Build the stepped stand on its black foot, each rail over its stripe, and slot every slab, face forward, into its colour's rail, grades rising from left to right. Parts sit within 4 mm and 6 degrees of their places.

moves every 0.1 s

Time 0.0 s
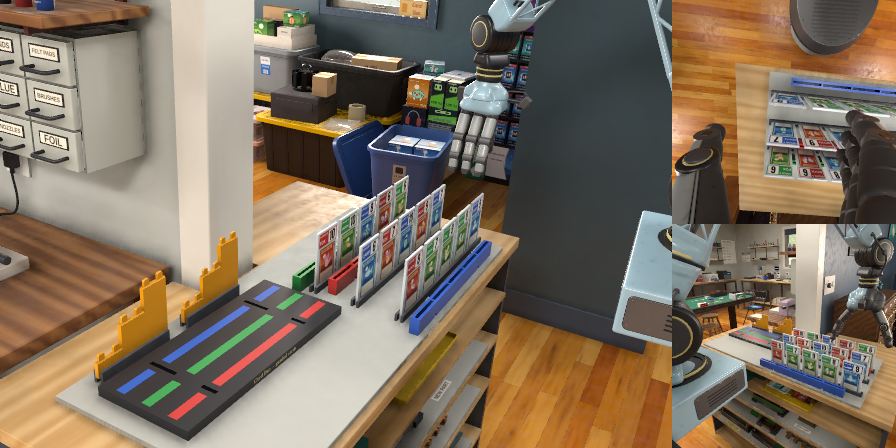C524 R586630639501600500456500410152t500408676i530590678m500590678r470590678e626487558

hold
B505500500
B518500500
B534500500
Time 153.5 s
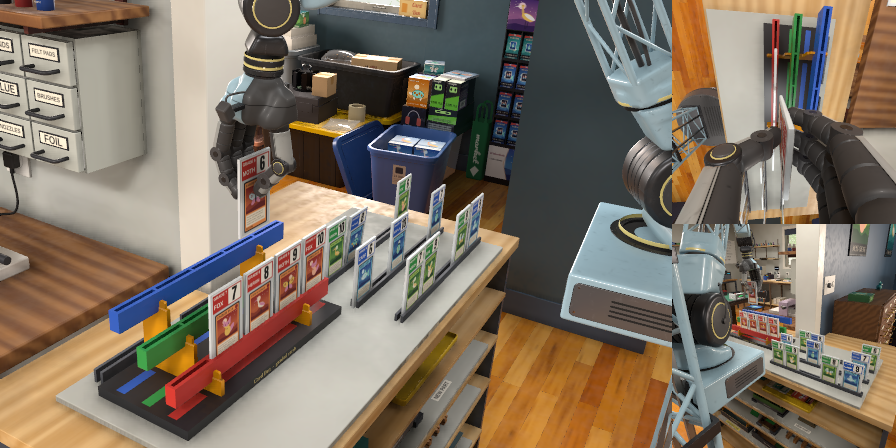C524 R467605504494600506414492551000t500487675i530510677m500510677r470510677e579490523

R470496435499500501500
R470500436
R471505438
R475517447
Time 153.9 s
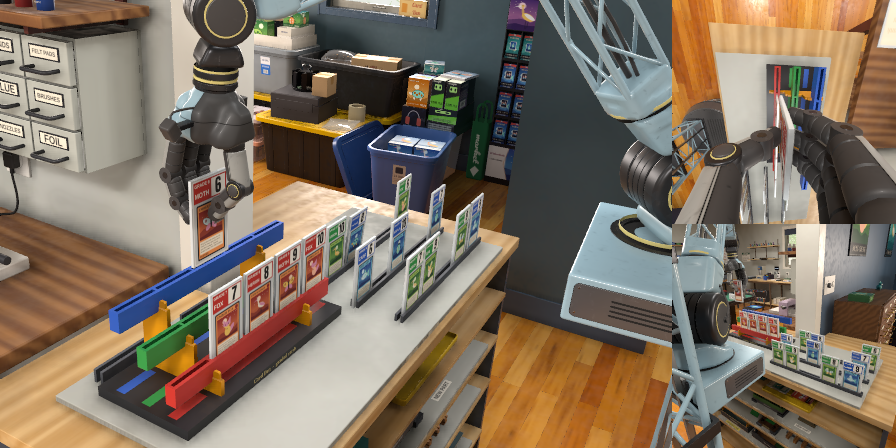C524 R454606478493600505414492551000t500487675i530510677m500510677r470510677e565500512

R481530459
R489547478
R496560493
R500565501e481519499
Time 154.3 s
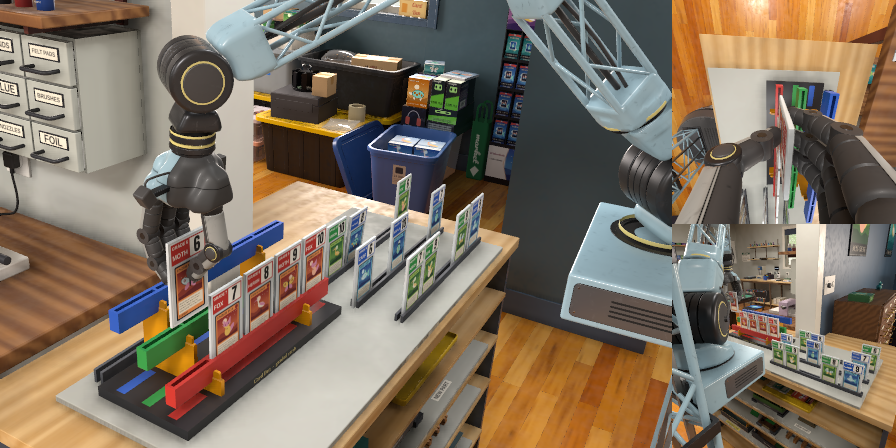C524 R450627469493600506414492551000t500487675i530510677m500510677r470510677e555510505

R501561503
R500548503
R501533502
R501518501
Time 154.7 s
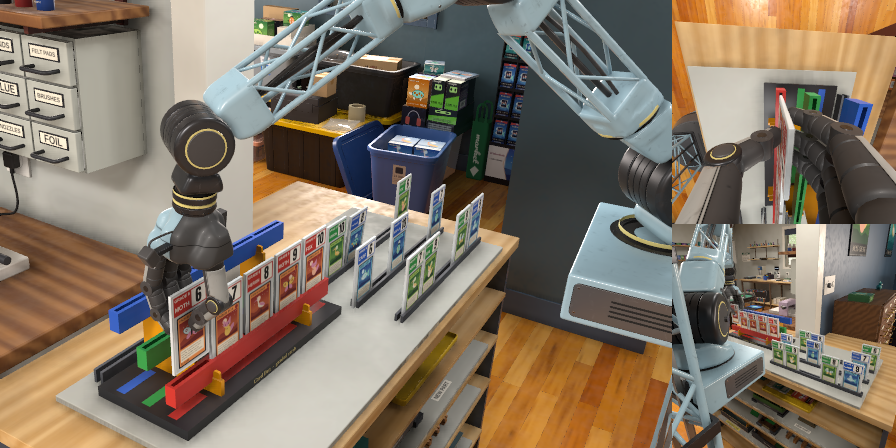C524 R450645469493600505414491551000t500487675i530510677m500510677r470510677e548517504

R501509501
R500504501
hold
hold
hold
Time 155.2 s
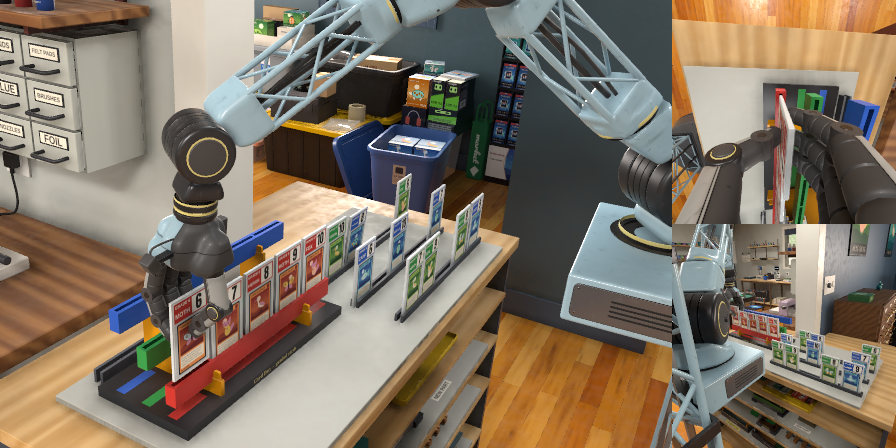C524 R450647470493600505414491551000t500487675i530510677m500510677r470510677e547518504

hold
R500500500
R499501499501500500500
R499502499
R500504499
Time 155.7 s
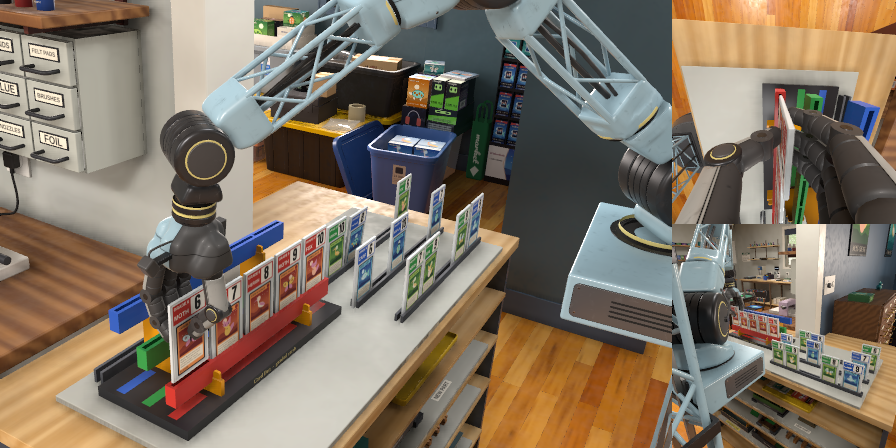C524 R449648469493600506414491551000t500487675i530510677m500510677r470510677e547519503

R500505500
R500505500
R500505500
R500505500t500527486i500485493m500485493
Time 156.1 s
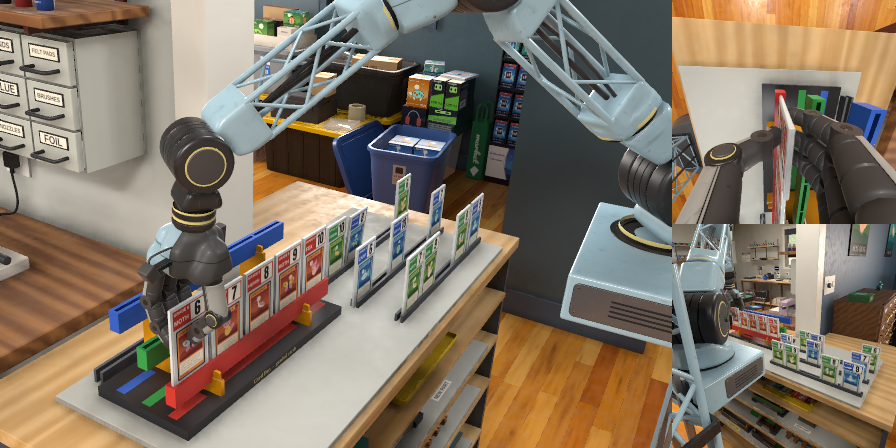C524 R449650469493600506414491551000t500487675i530510677m500510677r470510677e546520503

R500505500
R500505500
R501505500
R501505500
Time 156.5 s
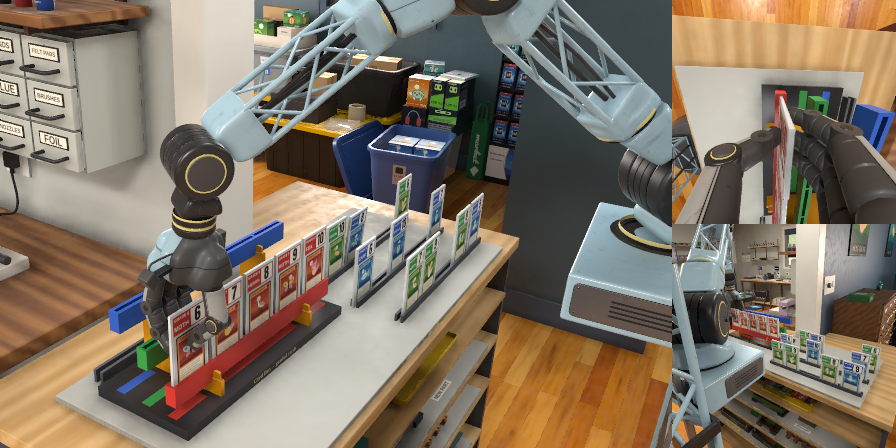C524 R449652469493600506414491551000t500487675i530510677m500510677r470510677e545521503

R500505500
R500505501
hold
hold
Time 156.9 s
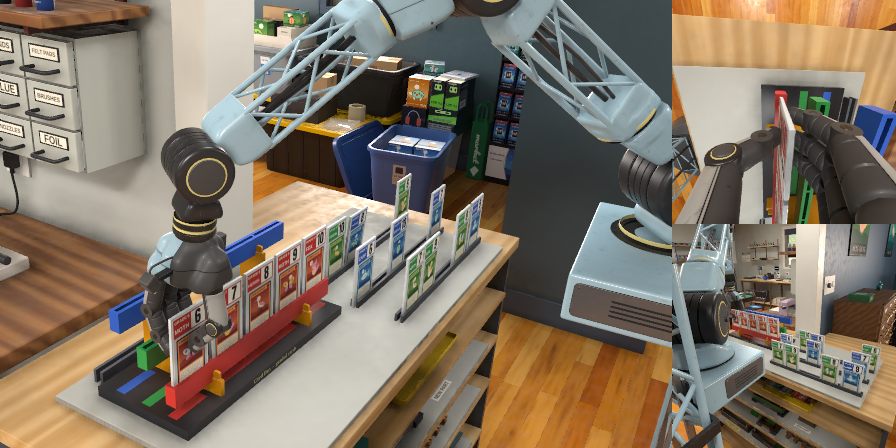C524 R449653469493600506414491551000t500487675i530510677m500510677r470510677e545521502

hold
R500500500
hold
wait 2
Rt500524488i500487494m500486494r500486494
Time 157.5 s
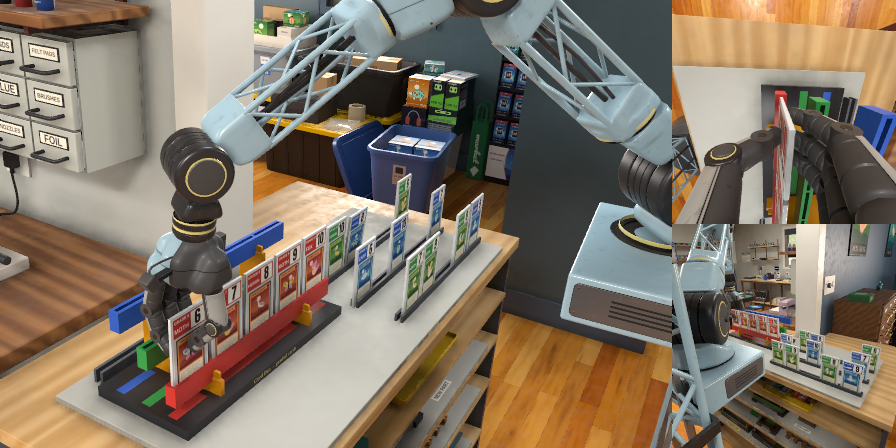C524 R449653469493600506414491551000t500487675i530510677m500510677r470510677e545521502

Rt500511495i500494497m500494497r500493497
Rt500499500i500500501m500500501r500500501
Ri500501500m500501500r500501500
hold
Rt500500499i500501499m500501499r500501499
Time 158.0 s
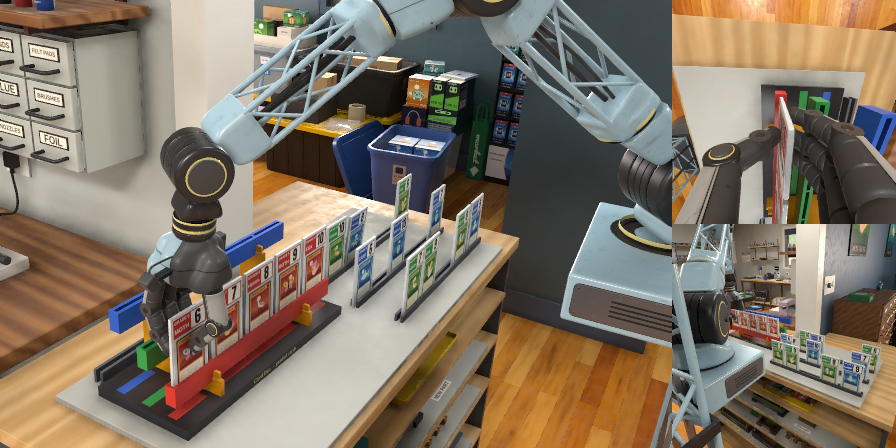C524 R449653469493600506414491551003t500485675i530511678m500512678r470512678e545521502

Rt500499500i500502500m500502500r500502500
Rt500497500i500504500m500504500r500504500
Rt500496500i500503500m500503500
Rt500497500i500503500m500503500r500503500
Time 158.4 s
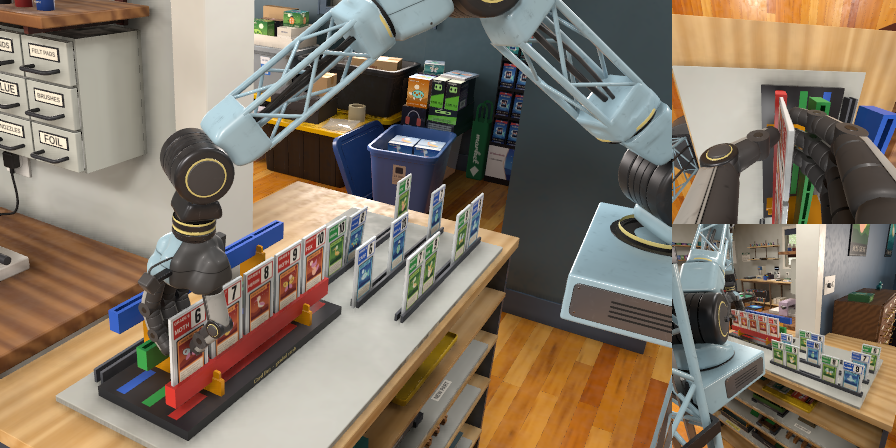C524 R449654469493600506414491551010t500482675i530515677m500515678r470515678e545521502

Ri500502500m500502500r500502500
Ri500502500m500502500r500502500
Rt500500501
Rt500499501
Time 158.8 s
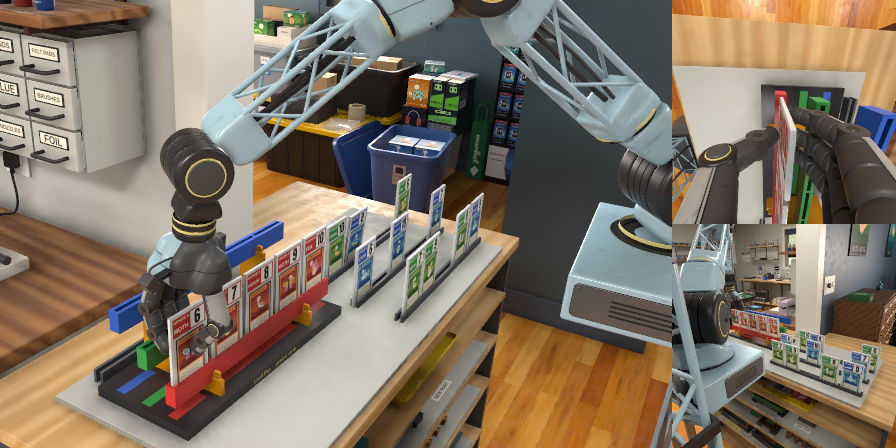C524 R449654469493600506414491551013t500481675i530517677m500517678r470517678e545521502

hold
hold
hold
hold
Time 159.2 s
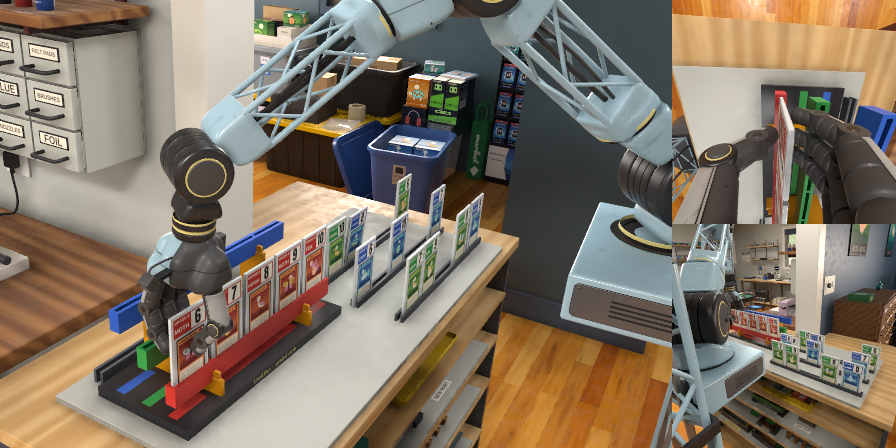C524 R449654469493600506414491551013t500480676i530517677m500517678r470517678e545521502

hold
hold
hold
hold
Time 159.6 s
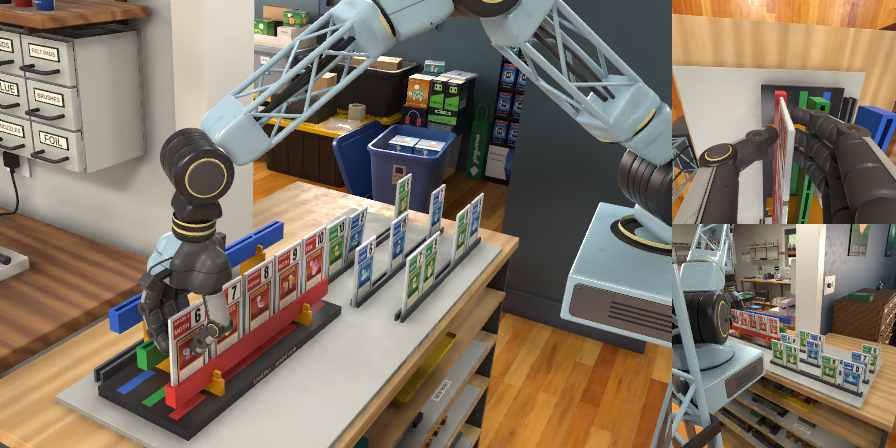C524 R449654469493600506414491551013t500480676i530517677m500517678r470517678e545521502

hold
hold
hold
R501490500t500498500i500503500m500503500r500502500
R501478501t500496500i500505500m500505500r500504500
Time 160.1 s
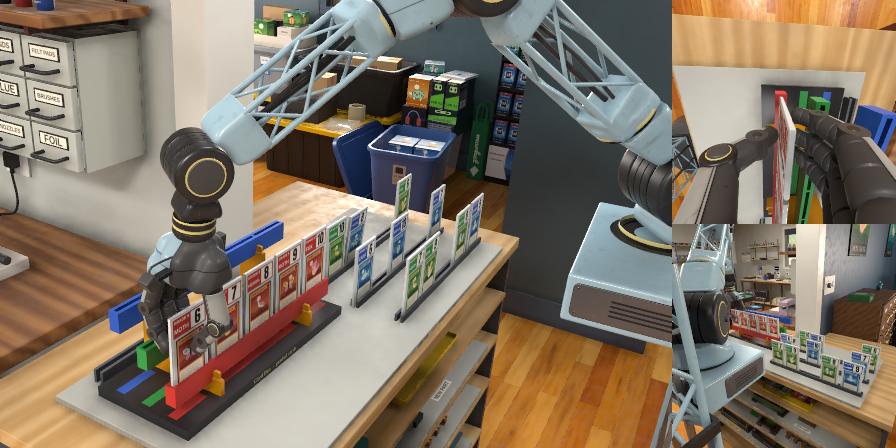C524 R449652469493600506414491551014t500480676i530517677m500518678r470518678e545521502

R501460501
R502448504i500502501
R507445515500500499500
R513451530
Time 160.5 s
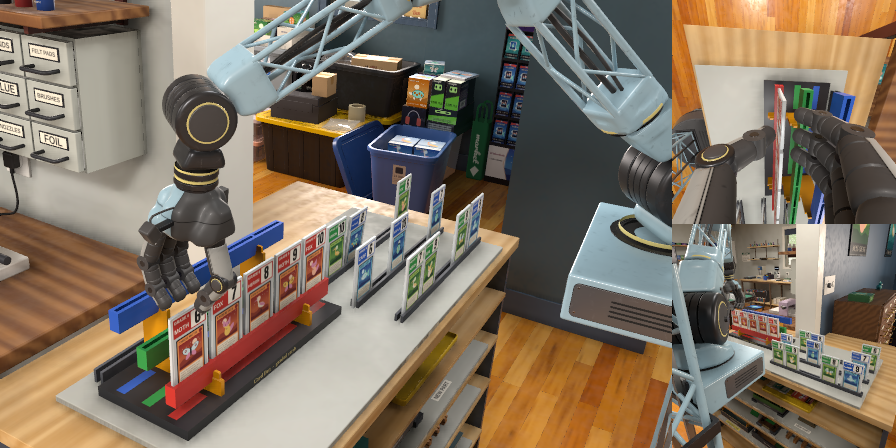C524 R451633471493600506414491551022t500476676i530522678m500522678r470521678e553512505

R519465547
R524477557
R527487562
R528493563
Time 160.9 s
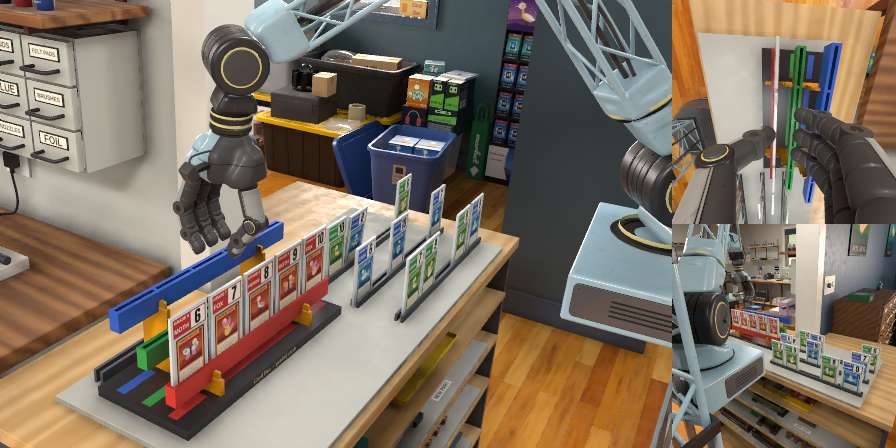C524 R461622493493600506414491551022t500476676i530521678m500522678r470521678e566499516

R527498563
R527501563500500499500
R527503564e521487529
R527504564e521488528
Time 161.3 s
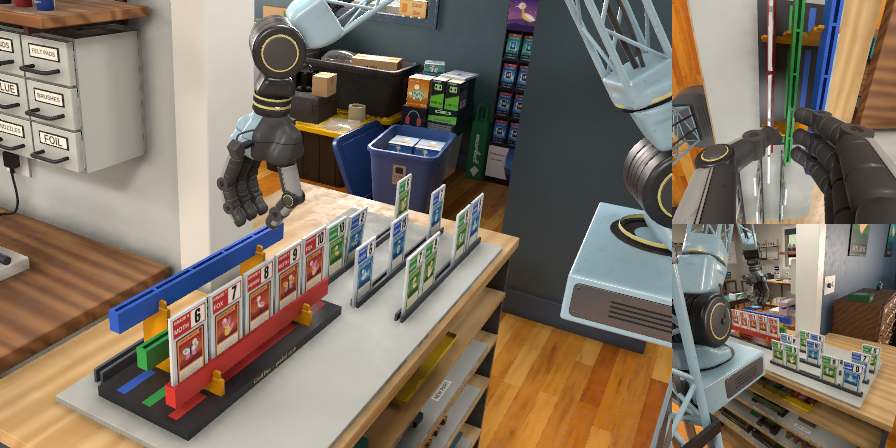C524 R473622520493600505414491551022t500476676i530521678m500522678r470521678e576492528

R527505564499500499500e520490524
R527505562e519492522
R527505562
R528506564
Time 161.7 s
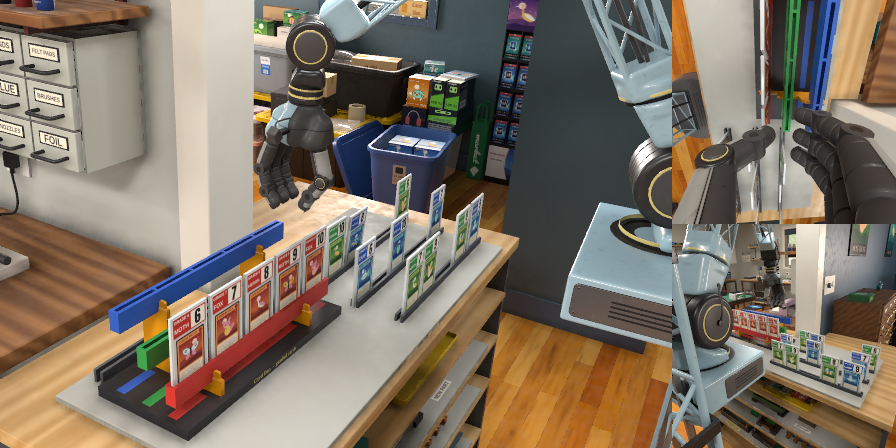C524 R485624546494600504414492550022t500476676i530521678m500522678r470521678e585488537

R527509563
R526512562
R526517561500499499500
R525523558
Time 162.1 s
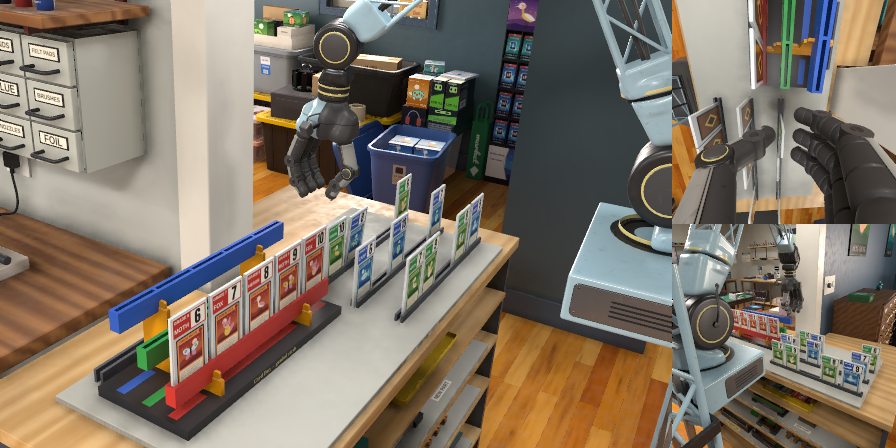C524 R497629572494600503414493550022t500476676i530521678m500522678r470521678e590487547

R521532549
R516538538
R510536522
R504527509
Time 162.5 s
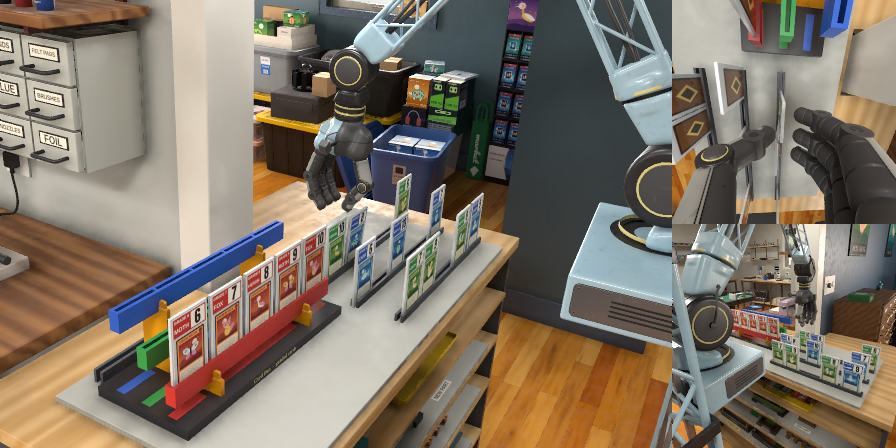C524 R505643589495600503413494550022t500476676i530521678m500522678r470521678e586492556

R500515501
R500507499
hold
hold
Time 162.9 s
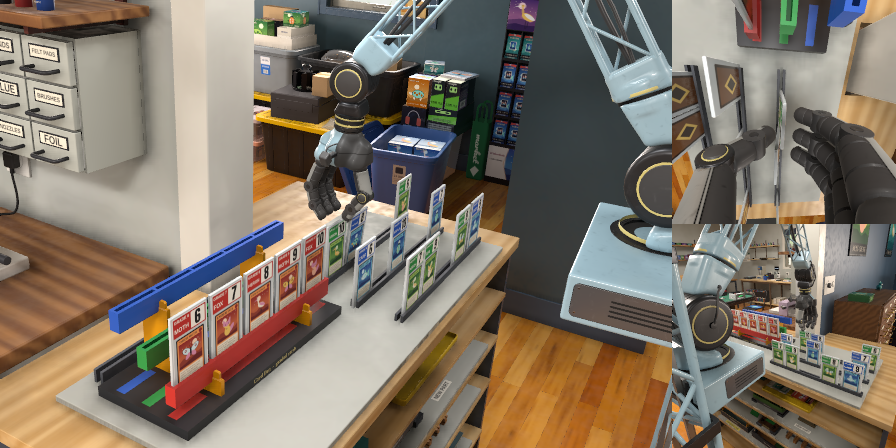C524 R505648589495600503414494550022t500476676i530521678m500522678r470521678e584494558

hold
R499511501500501500500
R499523502t500502500i500497500m500499501r500499500
R499536502500501500500t500505500i500495500m500496501r500495500
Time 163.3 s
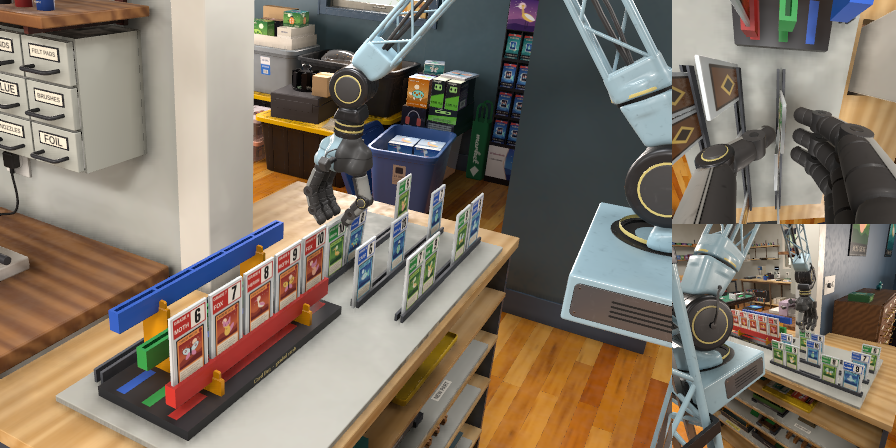C524 R505652589495600503414494551022t500477676i530521678m500522678r470521678e581496559

R500540501
R500535499t500503499i500498499m500498499r500499500
R500525499t500510496i500493498m500494498r500495498
R500512500t500503500i500496500m500496500r500497500
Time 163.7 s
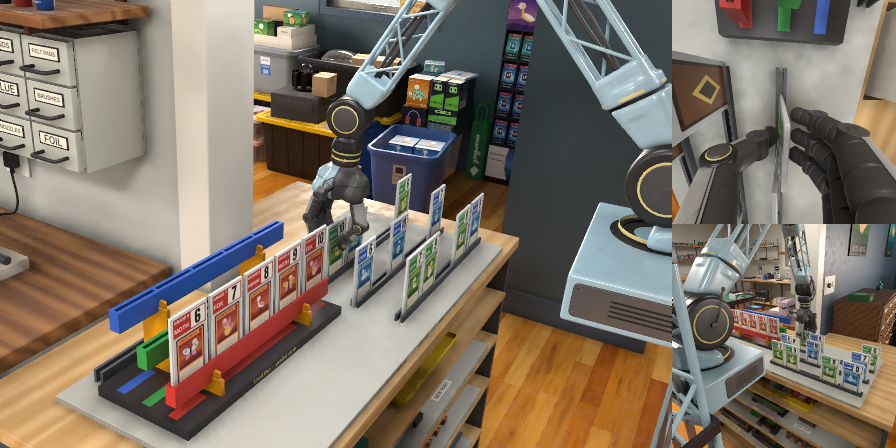C524 R505667589495600503414494551012t500482675i530516678m500518678r470517678e572503563

Rt500503501i500496500m500496500r500496500
Rt500501502i500497501m500496501r500497501
Rt500503501i500496500m500495500r500496500
R500500500t500501500i500495500m500495500r500496500
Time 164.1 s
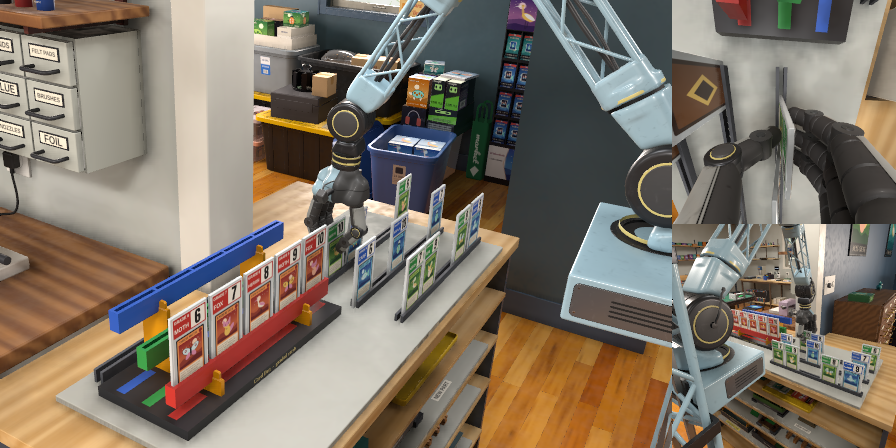C524 R505667589494600504414493551004t500485676i530511678m500512678r470513678e572503563

Rt500499500i500500499m500494500r500501500
Rt500511495i500495498m500495498r500495498
Rt500523489i500490495m500490495r500489495
Rt500531482i500485493m500486492r500484493
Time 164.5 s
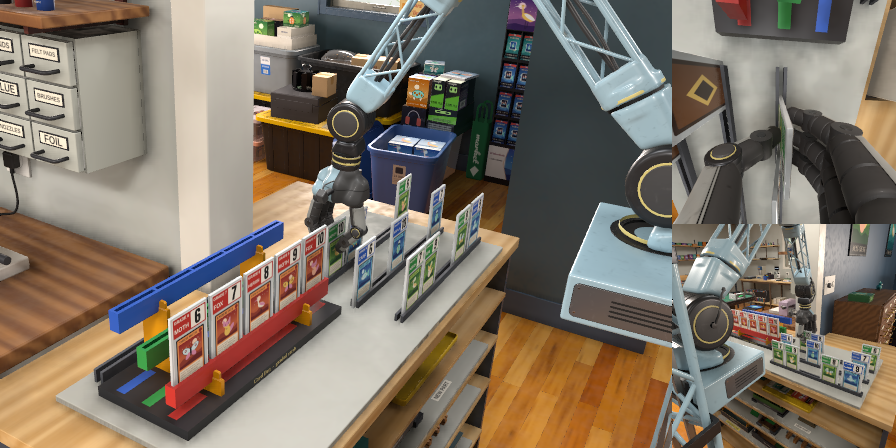C524 R505668589494600504414493551001t500486675i530510678m500510678r470511678e572504563

Rt500529483i500485493
Rt500528484m500485493
hold
hold
R500489500
